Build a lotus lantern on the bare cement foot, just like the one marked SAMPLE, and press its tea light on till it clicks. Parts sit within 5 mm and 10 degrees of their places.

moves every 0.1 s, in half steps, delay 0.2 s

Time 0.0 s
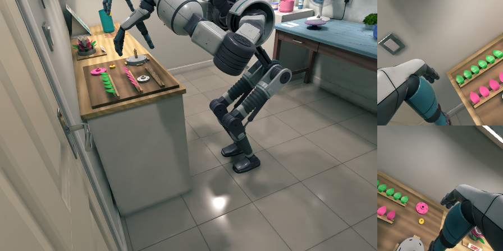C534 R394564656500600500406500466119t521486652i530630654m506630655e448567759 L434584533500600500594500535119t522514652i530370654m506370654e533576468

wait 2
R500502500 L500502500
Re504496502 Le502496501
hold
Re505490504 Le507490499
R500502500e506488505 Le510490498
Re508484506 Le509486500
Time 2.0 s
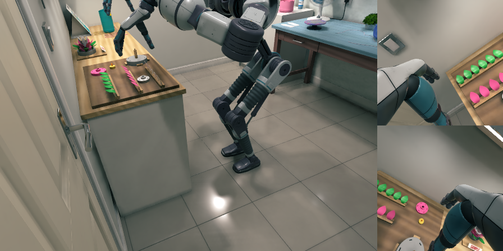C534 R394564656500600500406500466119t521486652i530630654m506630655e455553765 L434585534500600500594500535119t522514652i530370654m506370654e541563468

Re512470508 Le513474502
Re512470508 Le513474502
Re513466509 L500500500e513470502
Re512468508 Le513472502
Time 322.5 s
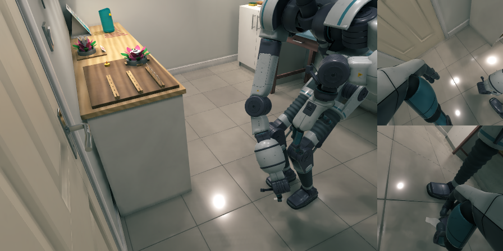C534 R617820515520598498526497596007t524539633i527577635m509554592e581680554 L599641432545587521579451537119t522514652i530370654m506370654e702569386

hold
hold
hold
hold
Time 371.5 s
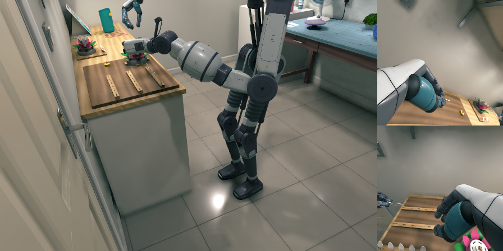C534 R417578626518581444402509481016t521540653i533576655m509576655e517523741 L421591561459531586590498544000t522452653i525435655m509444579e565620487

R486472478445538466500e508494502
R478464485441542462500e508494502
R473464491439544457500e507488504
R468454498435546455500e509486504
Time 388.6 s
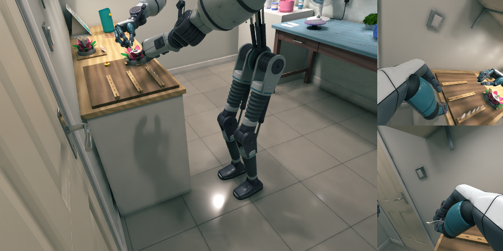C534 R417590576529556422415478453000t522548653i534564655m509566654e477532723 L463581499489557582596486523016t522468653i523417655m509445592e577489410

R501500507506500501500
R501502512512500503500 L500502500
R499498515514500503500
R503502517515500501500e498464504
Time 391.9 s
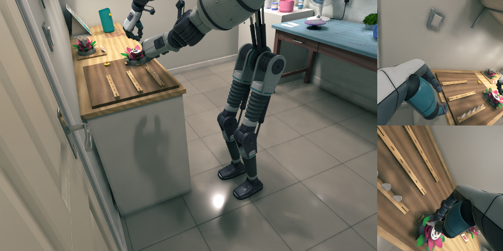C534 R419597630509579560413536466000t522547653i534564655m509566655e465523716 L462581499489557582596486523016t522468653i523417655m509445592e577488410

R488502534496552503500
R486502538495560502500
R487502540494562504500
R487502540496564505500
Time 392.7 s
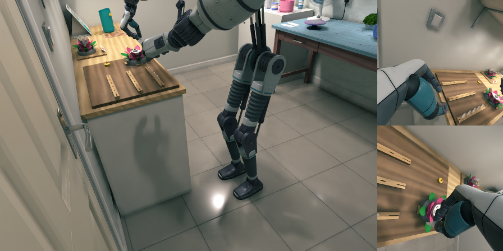C534 R416598643543584534411531534000t522547653i534564655m509566655e467522718 L462581499489557582596486523016t522468653i523417655m509445592e577488410

R490502542499562506500
R490502542499564506500
R491502545500564504500
R492502543502562505500
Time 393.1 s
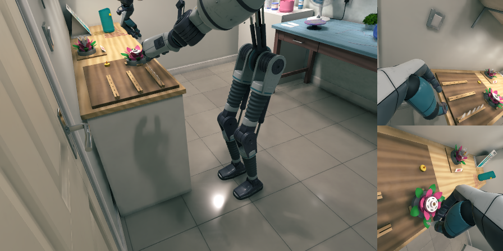C534 R414598651549586511434528570000t522547653i534564655m509566654e470521720 L462581499489557582596486523016t522468653i523417655m509445592e577488410

R493502541502562505500
R495502542504562506500
R495500542504562506500
R496500540505564504500
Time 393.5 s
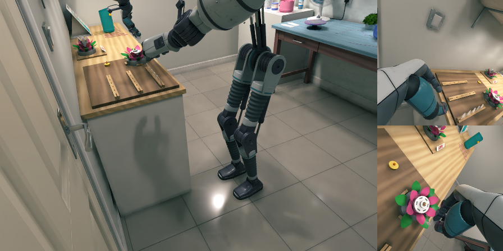C534 R413599659546588489471526592000t522547653i534564655m509566654e473520722 L462581499489557582596486523016t522468653i523417655m509445592e577488410

R496502540505564504500
R496504540505562504500
R497510538505560503500
R497524534504554502500
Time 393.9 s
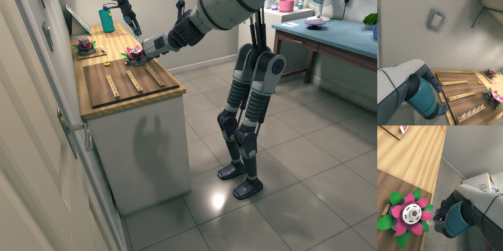C534 R411600667533591474515523596000t522547653i534564655m509566654e476517725 L462581499489557582596486523016t522468653i523417655m509445592e577488410

R497538530504546502500
R497540519504530502500
R498534508502514501500
R499520502500504500500
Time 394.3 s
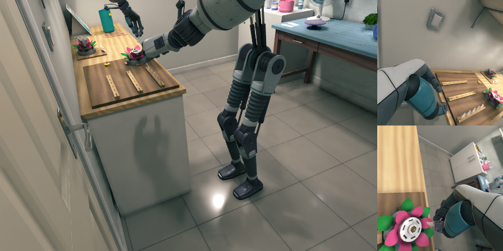C534 R410605673520592466548521585000t522547653i534564655m509566654e477517726 L462581499489557582596486523016t522468653i523417655m509445592e577488410

hold
hold
hold
hold
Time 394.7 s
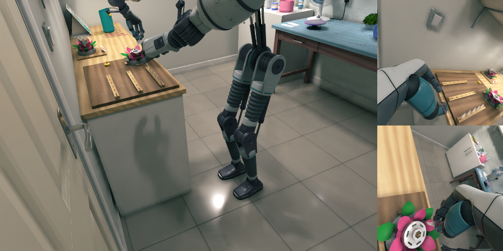C534 R410609674519592466551520583000t522547653i534564655m509566654e477518725 L462581499489557582596486523016t522468653i523417655m509445592e577488410

R496508494500502504500
R494516490499502506500
R494522490e496496498
R497520496499500502500e495496497
R496514498e498498499
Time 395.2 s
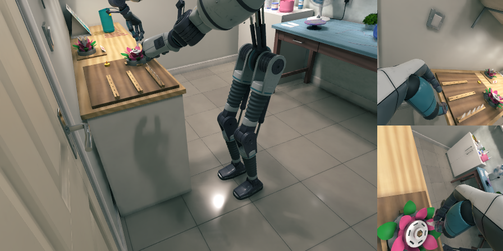C534 R409611672516592465551522583000t522547653i534564655m509566654e476518725 L462581499489557582596486523016t522468653i523417655m509445592e576488410

R500512500e500502500
R501508498e502500501
R504508497e502500501
R504504495e502502501
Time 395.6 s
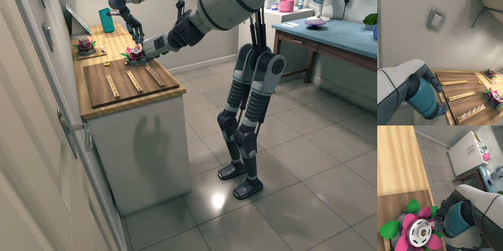C534 R408614672516592465551523583000t522547653i534564655m509566654e476518724 L462581499489557582596486523016t522468653i523417655m509445592e576488410

R504506497
R500508500496500494500
R491506505492500489500
R490510506491500487500
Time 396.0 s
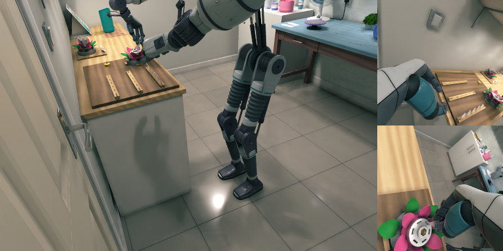C534 R409615672516592465551522583000t522547653i534564655m509566654e475519724 L462581499489557582596486523016t522468653i523417655m509445592e576488410

R490512506490500488500
R493512505493500492500
R496510505496500494500i500497499
hold
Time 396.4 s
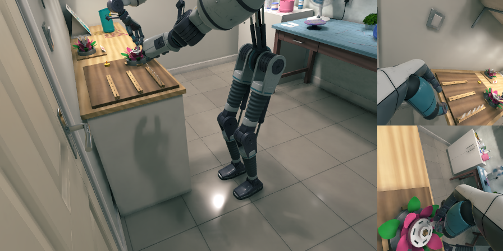C534 R408617672524588459553524581000t522547653i534564655m509566654e473521722 L462581499489557582596486523016t522468653i523417655m509445592e576488410

R500502500
hold
hold
Rt500503499i499499499m500499499
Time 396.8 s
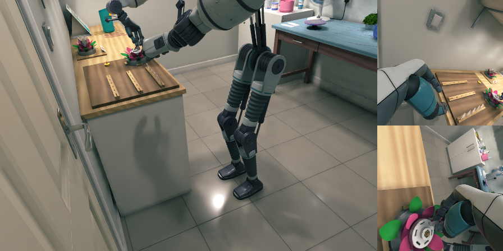C534 R408618673526587458554523581000t522547653i534564655m509566654e472522722 L462581499489557582596486523016t522468653i523417655m509445592e576488410

Rt499500500i499500500m500499500
Rt500499500i500501500m500501500
Rt500499500
Rt500499500i500501500m500501500
Rt500499500m500502500
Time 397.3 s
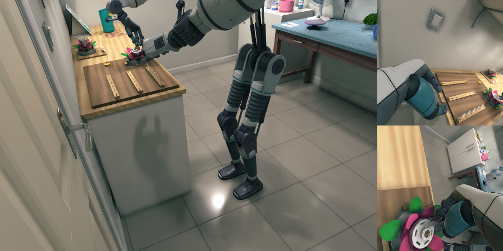C534 R408618673526587458554523581000t521546653i534565655m509567655e472522722 L462581499489557582596486523016t522468653i523417655m509445592e576488410

Rt500495500i500505500m500505500
Rt500493500i500512501m500508500
Rt500495500i500509500m500507500
Rt500498500
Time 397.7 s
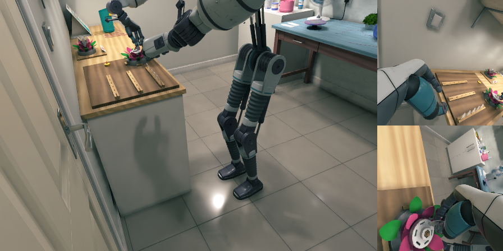C534 R408618673526587458554523581006t521543653i534569655m509570654e472522722 L462581499489557582596486523016t522468653i523417655m509445592e576488410

hold
hold
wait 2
R498494504
R495484506
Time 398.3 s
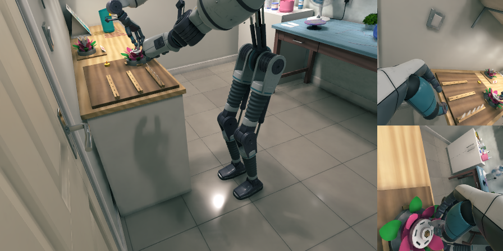C534 R408618673526587458554523581016t521540653i534576655m509576654e472522722 L462581499489557582596486523016t522468653i523417655m509445592e576488410

R492466512
R492450512498496499500
R495438497498482499500
R503436477498468499500
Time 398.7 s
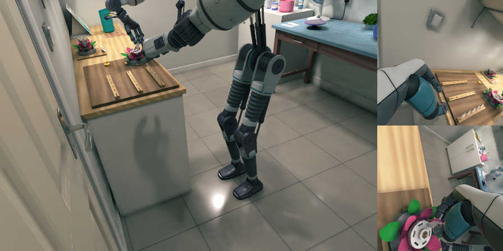C534 R406612675526587458553523581016t521540653i534576655m509576654e473520723 L462581499489557582596486523016t522468653i523417655m509445592e576488410

R509448455497452501500
R514464440496438500500
R516484430495432497500
R516492427495430497500
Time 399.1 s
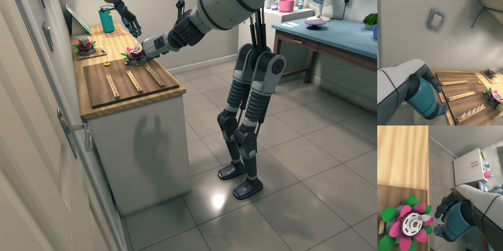C534 R408601668538586467524525594016t521540653i534576655m509576654e472519722 L462581499489557582596486523016t522468653i523417655m509445592e576488410

R517498428495430497500
R517500428495432497500e472510475
R519502429495432496500
R520500427497432496500
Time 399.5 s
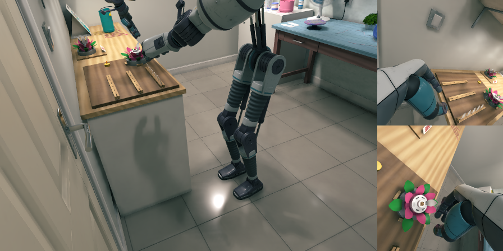C534 R412600653552584487477529593016t521540653i534576655m509576654e467523717 L462581499489557582596486523016t522468653i523417655m509445592e576488410

R522504428498432495500
R522502428498432495500
R522500428496432494500
R524502429498432495500
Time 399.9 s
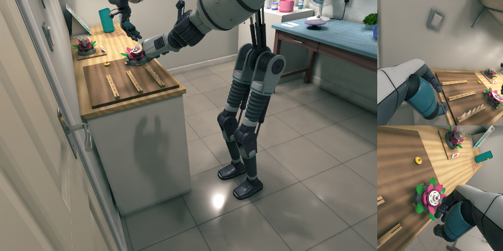C534 R416600640555582513436532570016t521540653i534576655m509576654e461526712 L462581499489557582596486523016t522468653i523417655m509445592e576488411

R524502427498432495500e472510471
R524502427498432495500e472508471
R524500429501432494500e473508469
R527502431501432494500
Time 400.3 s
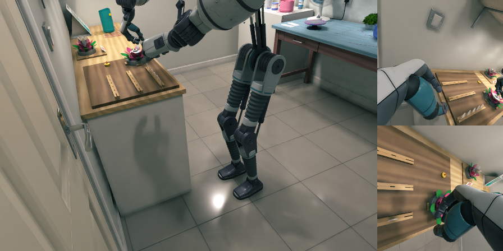C534 R421600626546580538412535531016t521540653i534576655m509576654e455529705 L462581499489557582596486523016t522468653i523417655m509445592e576488411

R527502431500432496500
R528514434503434495500
R524538443502442496500
R518566453502454496500
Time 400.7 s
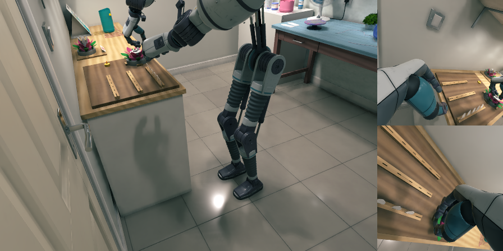C534 R425601612525578557409539486016t521540653i534576655m509576654e450532698 L462581499489557582596486523016t522468653i523417655m509445592e576488411

R511596474499472497500e494534481
R503610488498488499500e498536486
R501594498498496499500
R500562500
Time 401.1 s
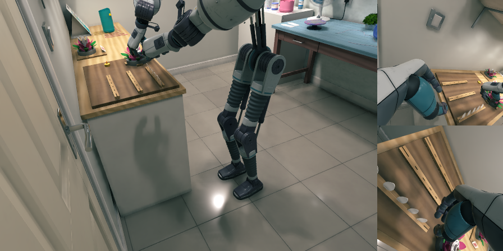C534 R428618605512577563416541466016t521540653i534576655m509576654e447539693 L462581499489557582596486523016t522468653i523417655m509445592e576488410

R501532503
hold
R499502502
hold
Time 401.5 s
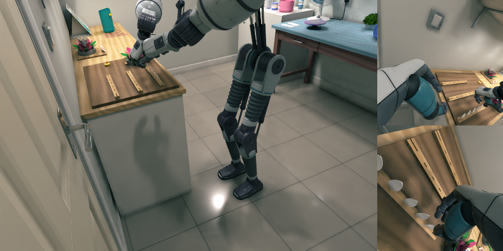C534 R428627606512577562416541465016t521540653i534576655m509576654e448543692 L462581499489557582596486523016t522468653i523417655m509445592e576488411

hold
hold
R503504504
R505508507
R506516514
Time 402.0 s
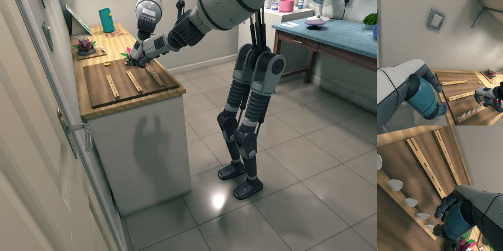C534 R428627606512577562416541465016t521540653i534576655m509576654e448542692 L462581499489557582596486523016t522468653i523417655m509445592e577488411

R505522518
R504524520
R503522517
R503516513
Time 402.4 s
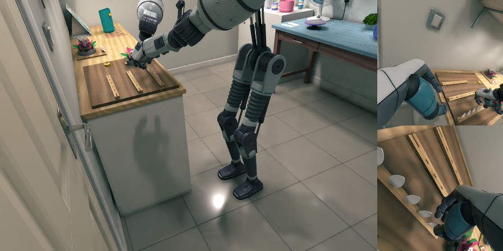C534 R429631608512577562416541465016t521540653i534576655m509576654e450543695 L462581499489557582596486523016t522468653i523417655m509445592e577488410

R501512507
R501506503
hold
Rt500503500i500497500m500498500
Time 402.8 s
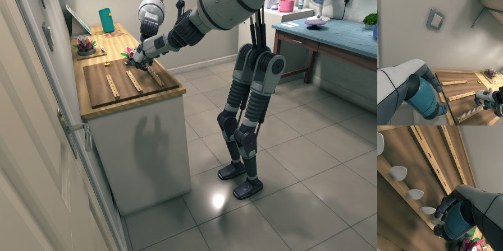C534 R429634611512577562416541465016t521540653i534576655m509576654e451543696 L462581499489557582596486523016t522468653i523417655m509445592e577488410

Rt500506500i500494500m500495500
Rt500506500i500494500
Rt500505500i500494500m500495500
Rt500505500i500494500m500495500
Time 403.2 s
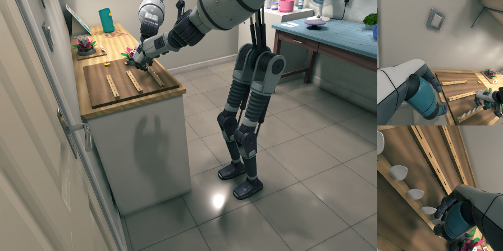C534 R429634611512577562416541465009t521543653i534572655m510573655e451543696 L462581499489557582596486523016t522468653i523417655m509445592e576488411

Rt500505500i500495500m500495500
Rt500501499i499498499m499499499
Rt500504498i499497498m499499499
Rt501506498
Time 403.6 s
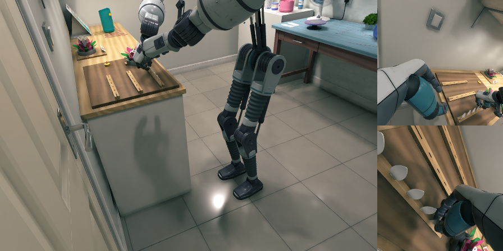C534 R429634611512577562416541465000t521547654i534567656m509567655e451543696 L462581499489557582596486523016t522468653i523417655m509445592e576488411

hold
hold
R500496500i499497499
R498492499
R498486499i499496499m500499499
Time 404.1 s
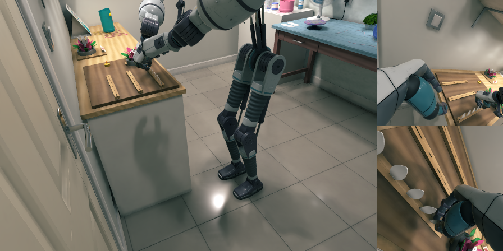C534 R429634611512577562416541465000t522548653i534567655m509567654e451543696 L462581499489557582596486523016t522468653i523417655m509445592e576488411

R498482499m500498499
R500470500
R500458500
R500442500e496472507
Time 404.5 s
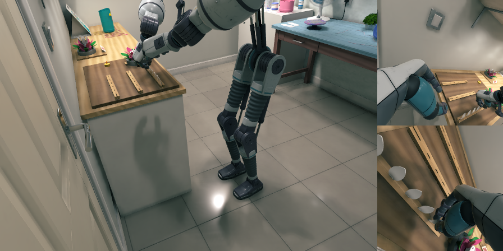C534 R429631611512577562416541465000t522548653i534566655m509567654e451542697 L462581499489557582596486523016t522468653i523417655m509445592e577488410

R500432500i499498499e495468506
R500436500t500503499m500499500
R502452501t500504498m500498499
R500472500i500497499
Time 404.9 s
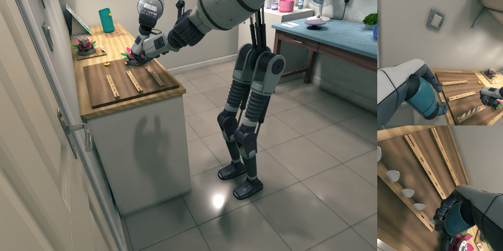C534 R429618611512578562416540465000t521548653i534566655m509567654e451536699 L462581499489557582596486523016t522468653i523417655m509445592e576488410

Rt500503499i500498500m500498499
hold
hold
R498482504500504500500
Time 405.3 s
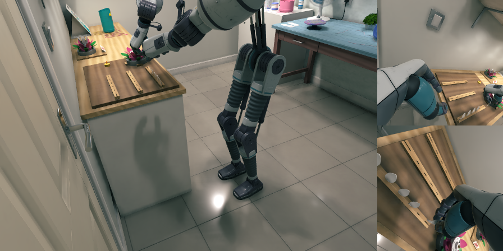C534 R429613611512578562416541465000t521548653i534566655m509567654e451535699 L462581499489557582596486523016t522468653i523417655m509445592e576488410

R495462511500508500500
R483444530499520502500
R473440551496536503500
R463452575495552502500i500499499
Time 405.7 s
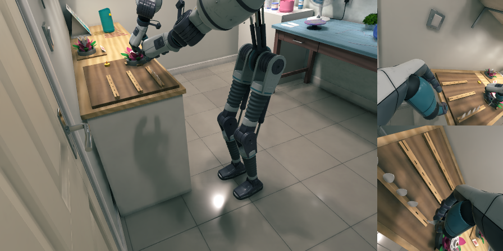C534 R428608612514578561414541468000t521548653i534565655m509567654e452532701 L462581499489557582596486523016t522468653i523417655m509445592e577488410

R456472590494562504500t501505499
R452488597494566504500e543466548
R452496599495568506500e541466544
R452498599496568507500t500503499
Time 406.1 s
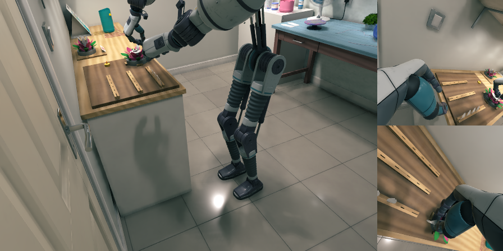C534 R421600628534581549407538502000t521548653i534566654m509567654e460525712 L462581499489557582596486523016t522468653i523417655m509445592e577488410

R455502601496566507500
R453496600496566507500t500504499
R455496601498568508500m500498499
R457500601500568509500
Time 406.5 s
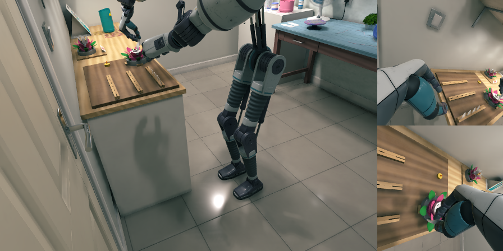C534 R412600648549584525417535544000t521548653i534566654m509567654e469520719 L462581499489557582596486523016t522468653i523417655m509445592e577488410

R459506598500564509500
R464520587501556507500t500505499i499498500m499497499
R469536572501548507500
R480544546502532505500i499497499
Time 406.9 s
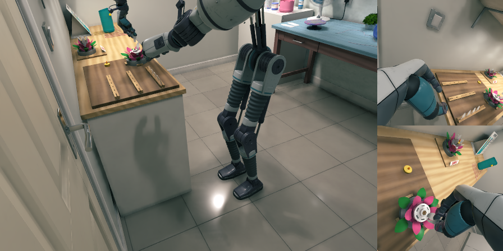C534 R403601667550587499446532578000t521548653i534566655m509567654e474518723 L462581499489557582596486523016t522468653i523417655m509445592e577488410

R489540523503516504500
R496524507
Rt501504499m500498499
hold
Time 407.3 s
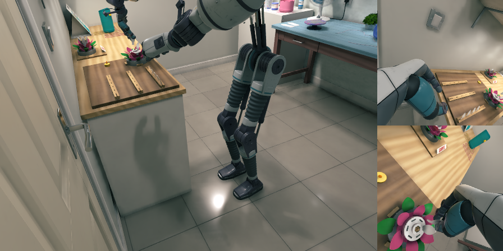C534 R400609675547588490462530587000t521548653i534566655m508567654e473519723 L462581499489557582596486523016t522468653i523417655m509445592e577488410

hold
R503512490501496498500
R502522483501492498500
R501526485
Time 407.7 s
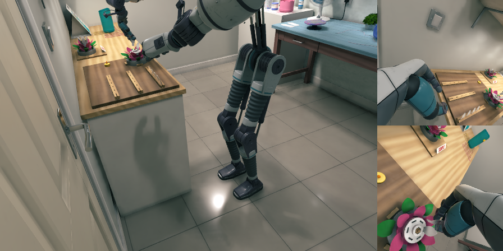C534 R400609675547588491461530587000t521548654i534566655m508567654e473519723 L462581499489557582596486523016t522468653i523417655m509445592e576488410

R499520493
R501514498
R502510501
R504508502
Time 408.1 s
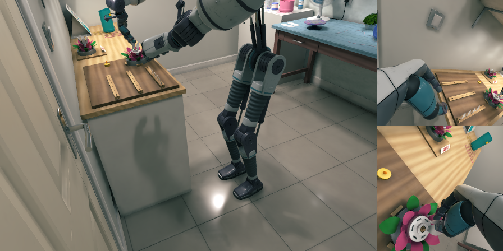C534 R400614673548588493459530586000t521548654i534566655m508567654e471521721 L462581499489557582596486523016t522468653i523417655m509445592e576488410

R504508502
R504506502
R502506501503500499500
R498506499504500493500
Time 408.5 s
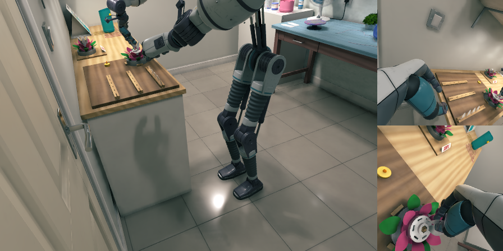C534 R401616673548588493459530586000t521548654i534566655m508567654e472521721 L462581499489557582596486523016t522468653i523417655m509445592e576488410

R493508496505500489500e475510479
R489510495507500486500
R489512495507500486500
R494516495505500489500
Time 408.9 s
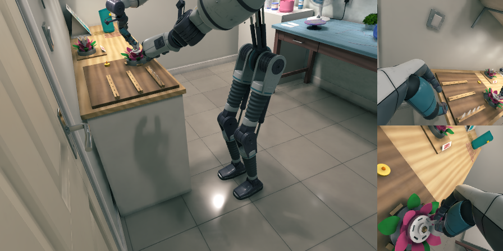C534 R400617673552585495460529587000t521548654i534566655m508567654e468523718 L463581499489557582596486523016t522468653i523417655m509445592e577488411

R496512498504500493500
hold
hold
R500500500
